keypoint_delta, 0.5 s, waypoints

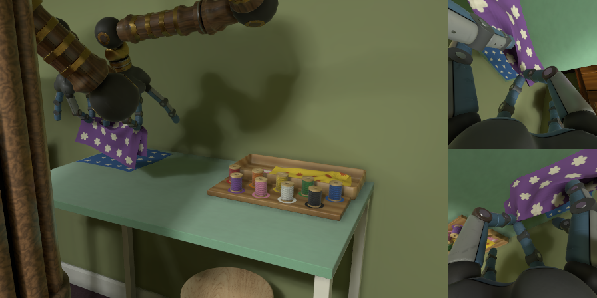R -256 261 1266, 17 92 35, 17 -37 91, 0, tips 0 -31 175, 116 0 177, 0 -13 172, -115 0 177. L -431 261 1341, 17 92 34, -18 37 -91, 0, tips 0 16 178, 121 0 174, 1 -4 180, -122 0 175. Base. Camera 1232, 0 27 96, 100 0 0

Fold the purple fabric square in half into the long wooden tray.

R571481536504498507505496506t500504498i500500499m501494495r500500500 L574483540506496512505498503t500496498i500500500m500507496r500500500 B500500500
